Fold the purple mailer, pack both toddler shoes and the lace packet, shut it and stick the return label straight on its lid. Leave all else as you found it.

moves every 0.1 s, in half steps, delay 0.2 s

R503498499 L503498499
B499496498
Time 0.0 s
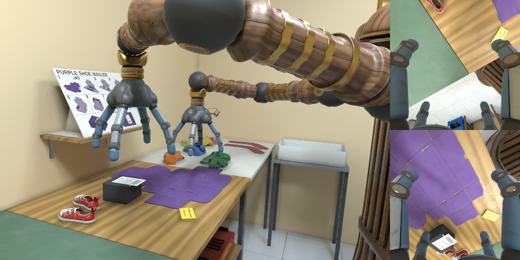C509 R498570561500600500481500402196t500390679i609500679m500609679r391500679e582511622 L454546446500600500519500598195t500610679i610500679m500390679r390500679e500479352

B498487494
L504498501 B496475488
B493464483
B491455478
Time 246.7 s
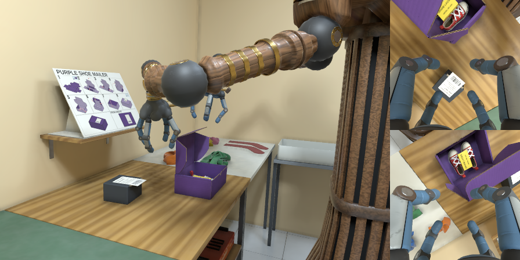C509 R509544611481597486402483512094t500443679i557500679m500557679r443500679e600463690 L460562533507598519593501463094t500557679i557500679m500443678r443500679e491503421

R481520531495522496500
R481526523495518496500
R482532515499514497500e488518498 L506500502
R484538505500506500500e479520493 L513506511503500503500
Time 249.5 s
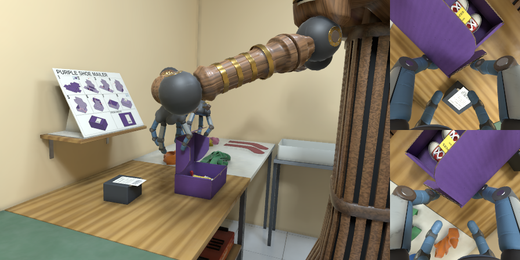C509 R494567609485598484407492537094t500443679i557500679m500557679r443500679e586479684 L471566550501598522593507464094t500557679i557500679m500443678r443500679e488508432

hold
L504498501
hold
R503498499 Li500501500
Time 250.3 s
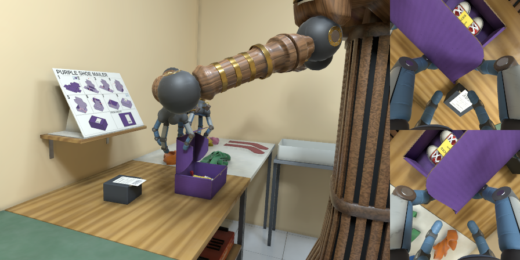C509 R494567606484597484407491536094t500443679i557500679m500557679r443500679e584479683 L473567553500598522593508464094t500557679i557500679m500443678r443500679e487508435

R537506483507500522500e528508510 L537506485508500520500t500501500
R532512486508500520500e523518506 L534512486508500520500
R530514487508500520500e526530505 L532516488508500520500
R528516486508500520500t500499501e526534505 L529516489508500520500
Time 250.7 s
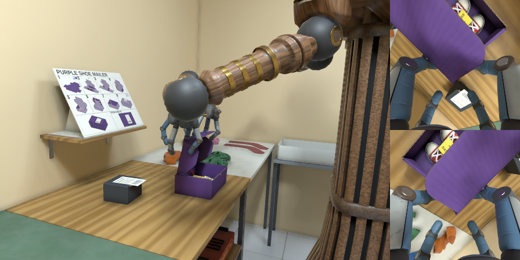C509 R502569603468594491410473535094t500444679i557500679m500557679r443500679e592481686 L481568549483594529590527465094t500557679i557500679m500443678r443500679e493513426

R529516489508502520500t500502501i497500500m500497500r503500500e527538503 L529516489508500520500t500498500i498500500m500502500r503500500
R527514490507502517500t500506499i491500498m500491498r509500498e525536502 L527514490507500517500t500496499i494500499m500506499r506500499
R522510491505500516500t500514496i479500495m500480495r520500495e523532500 L522512491506500515500t500487497i481500495m500518496r518500495
R522512493506500515500t500523492i468500489m500469489r532500489 L520512490506500515500t500477493i467501489m500532490r532500489
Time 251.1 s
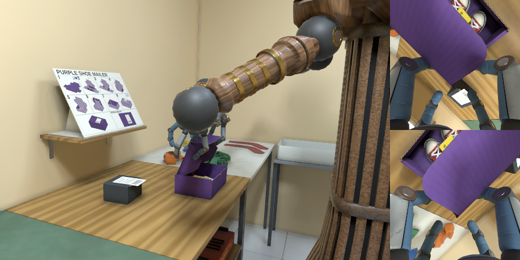C509 R508572601454589496416458533089t500445679i555500679m500554679r446500679e599489687 L487572547470589534585541467091t500555678i555499679m500445678r445500679e499518420

R522512493506500515500t500524492i467499488m500469488r532500488 L520512490506500515500t500471490i460502483m500538484r538500484
R522512493506500515500t500516496i480499493m500481494r519500494 L520512490506500515500i471502488m500528488r528500489
R520512492506500515500t500504500i495499499m500496500r503500500 L520512490506500515500t500491498i490502498m500510498r509500498
R520512492506500513500t500496503i507499504m500508505r492500505 L520512490506500515500t500505505i509502508m500490508r490500508
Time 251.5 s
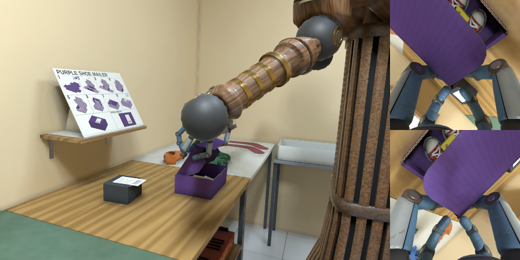C509 R511574600446584499420449532037t500468672i525501669m500524668r477500668e603495687 L490574546462584538580551468033t500531671i522498667m500478667r478500667e503521417

R520512492506500513500t500490505i515498508m500516508r484500508e517530493 L520512492506500515500t500509506i515502510m500484510r484500510e517512489
R520512492506500515500t500487506i520499509m500520509r480500509e519532494 L519512494506500515500t500510505i516501508m500484508r484500508e516512491
R520512492506500515500t500490506i514499507m500514507r486500507 L519512494506500513500t500510505i514500506m500486506r486500506e523518489
R520514492506500513500t500493504 L519514494504500512500t500509505i513500505m500488505r488500505
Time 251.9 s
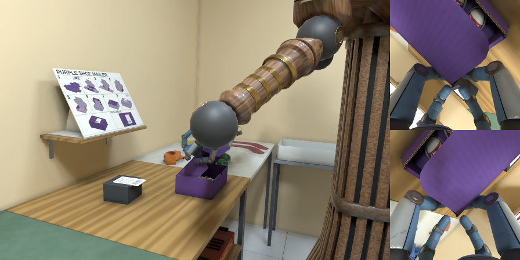C509 R515577599437578502426440529047t500465675i531500674m500531674r469500674e609502686 L494577544452578541574561471039t500531674i527500673m500473673r473500673e508525413

R519512494504500512500t500496502m500502501 L519514494504500512500t500508504
R516498510502500505500t500497501 L512508496504500508500t500506503m500495502r495500502
R513480524502498494500 Lt500505502
R505468527500496481500t500501500e476416526 Lt500504501
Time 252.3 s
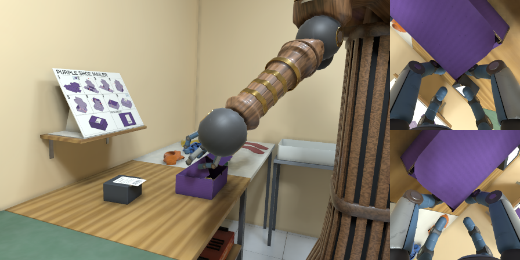C509 R519579598431572505432432527065t500457680i542500679m500542679r458500679e614509685 L497579543446572544568568473061t500540678i541500679m500460678r460500678e513529411

R499460523500492468500t500502499
R496454518502490465500
R497452509503490465500t500499499i502500500m500502500r498500500
R502464482508484475500t500493500i508500500m500508500r492500500 Lt500501500
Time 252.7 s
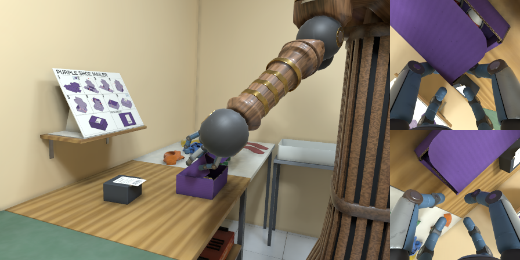C509 R520571604446584502418447522065t500457679i542500679m500542679r458500679e607487690 L497579543445571544568568473065t500544679i541500679m500459679r458500679e513529410

R506480451515476486500t500489500i512500500m500512500r488500500e405446476 Lt500500501
R510488440520472492500m500510500 Lt500499500
R509488437522472493500 Li501501500
R508488439522474493500
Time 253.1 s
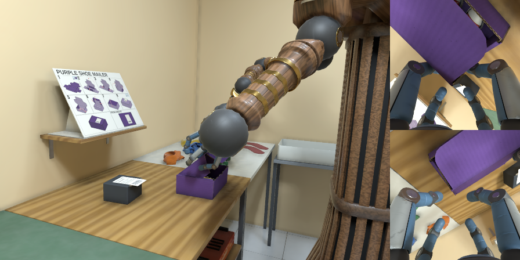C509 R521566598456590503410456506082t500449679i550500679m500550679r450500679e594474688 L497579543445571544568568473065t500543680i542499679m500459679r458500679e513529410

R508490439519474494500e400476445
R508492439519474494500e402474441 Lt500499500i500502500
R504494444518474491500
R498500457508480482500
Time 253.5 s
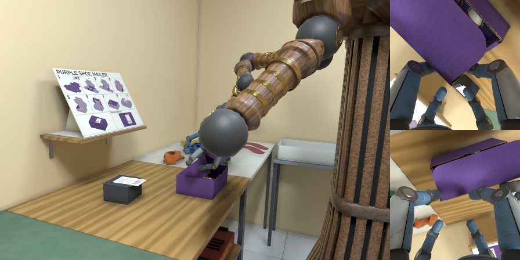C509 R522564585459591509410461480088t500446679i554500679m500554679r446500679e572469677 L497579543445572544568568473065t500543679i542499679m500459679r458500679e513529410

R492506468497488472500 Lt500499499
R489508475492490468500
R487510476492490468500
R485512476492490468500
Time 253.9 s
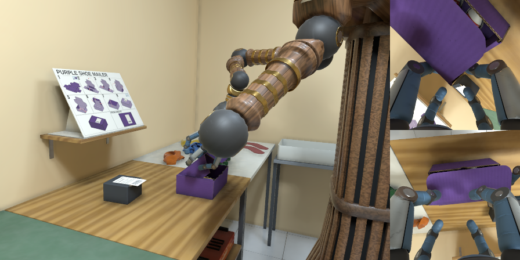C509 R521565574476597507408480465088t500446679i554500679m500554679r446500679e557464667 L497579543445571544568568473063t500541679i542500679m500459679r458500679e513529410

R486512474491492470500e476504477
R493506485496496482500e484500486 Li499502500
R499500496498498495500
hold
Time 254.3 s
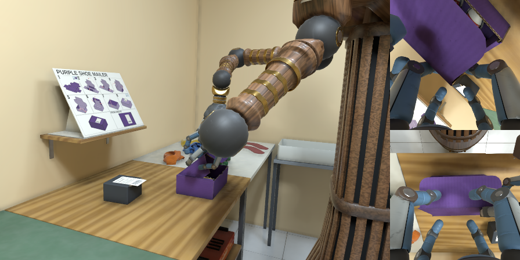C509 R519568569497600502408498460088t500446679i554500679m500554679r446500679e552465662 L497579543446571544568568473063t500541678i542500679m500459679r458500679e514529410

hold
hold
hold
R508520501499498496500 Lt500501501
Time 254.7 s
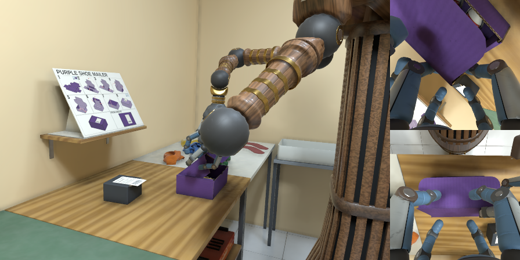C509 R519568569497600501408497460088t500446679i554500679m500554679r446500679e553465663 L497579543445571544568568473063t500541678i542500679m500459679r458500679e514528410

R515538499498496493500 L501498496t500504501i502503500m500497500r497500500
R513536500498498495500 L494490479499502497500t500509500i509503499m500491500r491500500
R506520502 L485482459496504492500t500512500i515503499m500487500r487500500
R504508499 L470484445496508482500i513500500
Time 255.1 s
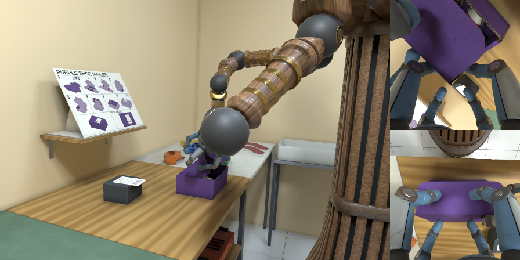C509 R521573569500600500409500458088t500446679i554500679m500554679r446500679e553468662 L497579542446572544568568473067t500544679i543500679m500457679r457500679e514528410

L459490440493514470500i507498500e476370435
L454494444490518467500i501498501e468360451
Rr502500499 L447496463489526471500i499498500e469382474
L445498481487534476500e452386505
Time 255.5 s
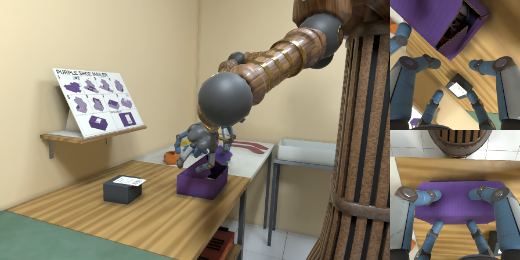C509 R521575569500600500409500459088t500446679i554500679m500554679r445500679e553470662 L490577530462581544576555465089t500554679i556501679m500446679r446500679e512510397

L448502503486542487500e429384541
L450504523486550497500e420390568
L449508531485552499500e422406585
L449508533485552499500
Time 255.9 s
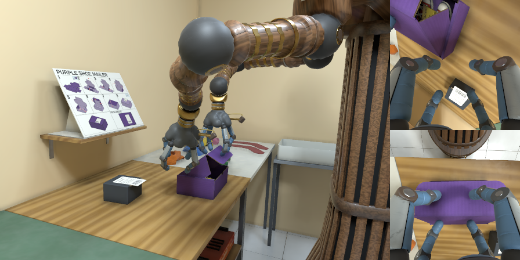C509 R521575569500600500409500459088t500446679i554500679m500554679r446500679e553470663 L479578527486590542569540439090t500554679i555500679m500445679r445500679e502484398

L450508536485552501500
L452510536485552501500
L454510535485554501500
Rr501499501 L458510536487554502500
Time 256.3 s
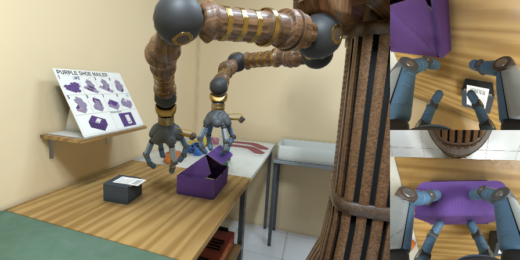C509 R521575569500600500409500459088t500446679i554500679m500554679r446500678e553470662 L468581534501594534538531413090t500554679i555500679m500445679r445500679e487468417

L467514541489552502500
L477518547493552502500e473526584
L492522554497554503500
L501526559501554504500
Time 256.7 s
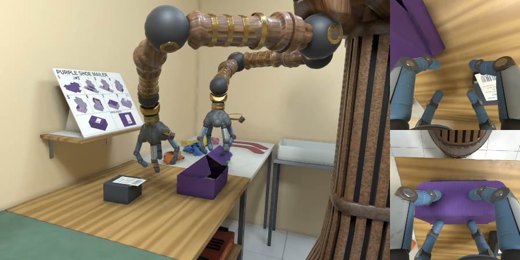C509 R521575569500600500409500459088t500446679i554500679m500554679r446500679e553470662 L459584543513597522499523403090t500554679i555500679m500445679r445500679e479470434

R502500501 L506528561502554505500
L509528560502554505500e491536582
L509528560503552503500e494532585
L509528560503552503500e498534586
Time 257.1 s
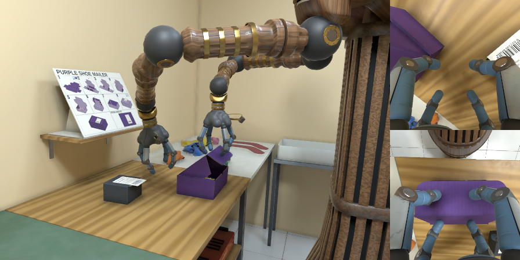C509 R521575569500600500409500459088t500446679i554500679m500554679r447500679e553471662 L459591557520597515453523415090t500554679i555500679m500445679r445500679e475480456

L515528560502554505500e503538585
L519528557502550505500e506534580
Rr500500499 L531532553503538503500e508530570
L540534550501528503500e511532567
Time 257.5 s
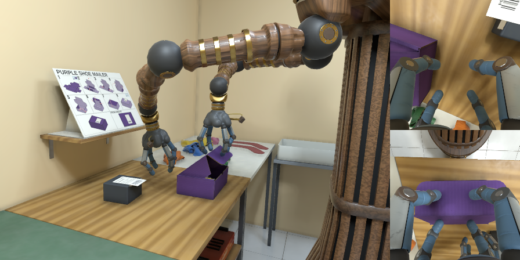C509 R521575569500600500409500459088t500446679i554500679m500554679r447500679e553470662 L462598570523597508423524441090t500554679i555500679m500445679r445500679e475487474

L548536546501524503500e513530561
Rr500499500 L544532538501520503500e512522551
L527518520500512500500
Rr500499500 L509504503
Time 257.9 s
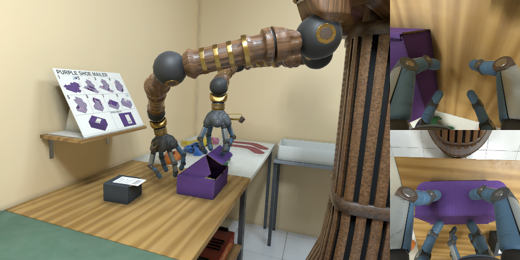C509 R521575570500600500409500459088t500446679i554500679m500554679r447500678e553470662 L470605580524597504413523456090t500554679i555500679m500445679r445500679e477491484

hold
hold
Rr499499501
hold
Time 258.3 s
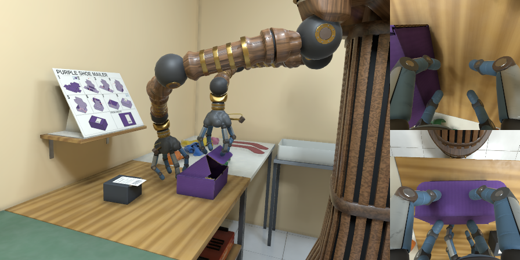C509 R521575569500600500409500459088t500446679i554500679m500554679r446500678e553471663 L472607581524597504412523459090t500554679i555500679m500445679r445500679e478493487

L502496501
hold
Rr500499500
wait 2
R503500499499498497500r501499500 L506498496
R504500499500498500500t500501500i499500500m500499500 L513498492502498501500
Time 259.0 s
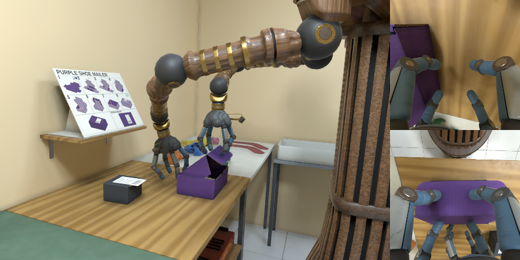C509 R521575570500600500409500459088t500446679i554500679m500554679r446500679e553470662 L472607581524597504412523459090t500554679i555500679m500445679r445500679e478493487

R505504498504498512500i498500500r502499500 L516498491
R508510496509498524500t500503500i497500500m500497500r503500500e491496490 L513498492500498500500
R507512498511500529500t500503499i496500499m500496499r505500499 L508498494
R504512499511500531500t500508498i489500497m500489497r511500497 L503498497
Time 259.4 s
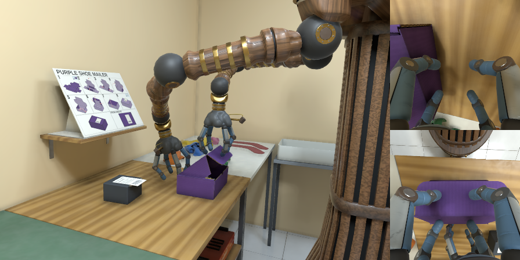C509 R521575570497600501410498457087t500447679i554500679m500554679r446500679e552470662 L474607580524597505412524458090t500554679i555500679m500445679r445500679e477492485

R505514498511500531500t500506499i491500498m500491498r509500498
R505514498512500532500t500504499m500494499r506500499
R503514499512500532500e478530471
R503514499512500532500e476530471 Li501499501
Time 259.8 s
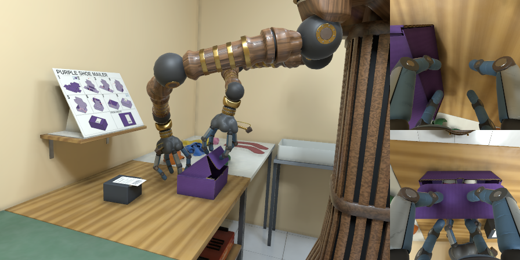C509 R521578570474596509412481456073t500454678i548499677m500546677r453500677e550473659 L475607580524597504412524458090t500554679i554500679m500445679r445500679e477492484

R505514498511502529500t500503500i496501500m500497500r503500500e477536469
R505514498510502527500e478538465
R504516499510500527500 Li501499500
R503516499511500525500i497501500r503500499 Li501499500
